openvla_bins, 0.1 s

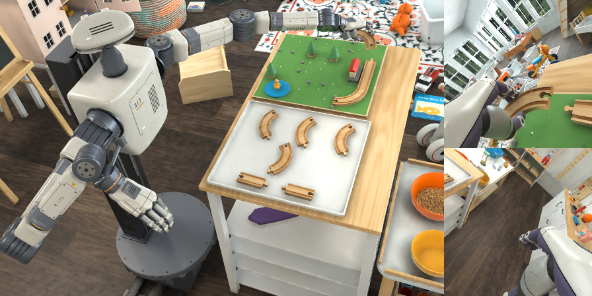R -186 176 1244, 13 68 72, 92 19 -34, 96, tips 15 -12 123, 21 106 124, 4 106 125, -13 107 122, -28 104 102. L 567 -443 1958, 41 47 78, -82 56 9, 34, tips 18 -49 120, 21 -99 126, 3 -97 127, -10 -40 66, -22 -39 59. Base. Camera 2069, -13 -68 -72

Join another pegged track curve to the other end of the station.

128 128 128 128 128 128 255 128 128 128 128 128 128 128 128 128 128 128 128 128 128 128 129 133 135 129 127 127 51 128 128 128 128 128 128 128 128 128 128 128 128 128 128 128 128 128 128
